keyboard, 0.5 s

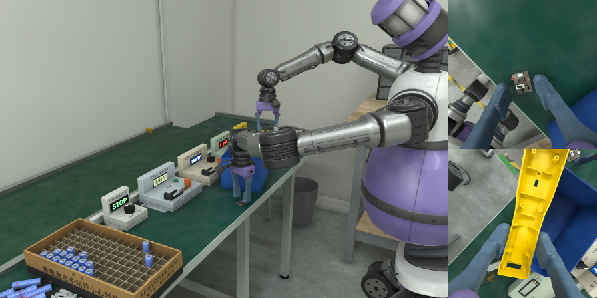R 160 476 1443, -1 98 -20, -100 -1 0, 36. L 55 634 1236, 0 100 0, -61 0 79, 33. Camera 664, 0 35 94, 100 1 0

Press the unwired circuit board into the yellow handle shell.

R> x10 L> f15 x10
